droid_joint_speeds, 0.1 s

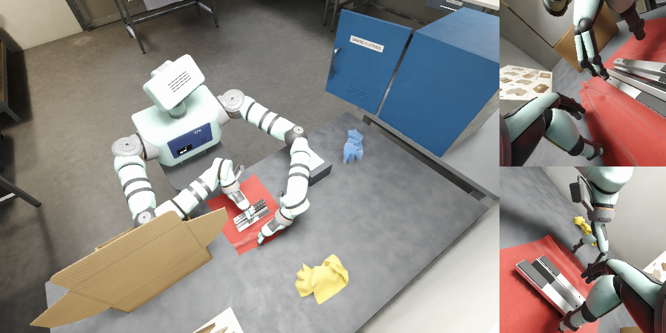R joints 93 30 -70 114 91 -124 141, 466 35 58, 2 0 -100, 100 1 2, 71, tips 12 -3 105, 18 81 106, 3 81 106. L joints 85 43 -64 72 132 -75 -30, 588 59 26, 0 -3 -100, -1 100 -3, 56, tips 13 -7 105, 18 -77 106, 4 -73 105. Torso joints 176. Base. Camera 884 -138 925, -54 28 -79, 54 84 -7

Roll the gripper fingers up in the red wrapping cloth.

[-0.05, -0.22, -0.03, -0.30, -0.21, 0.11, -0.14, 0.02, 0.000, -0.017, 0.000, 0.000, 0.019, 0.000, 0.000, 0.013, 0.000, 0.00, 0.00, 0.00, 0.00, 0.00, 0.00, 0.00, 0.37, 0.000, -0.013, 0.000, -0.002, 0.020, -0.001, 0.000, 0.000, 0.000, 0.000, 0.000, 0.000, 0.00]
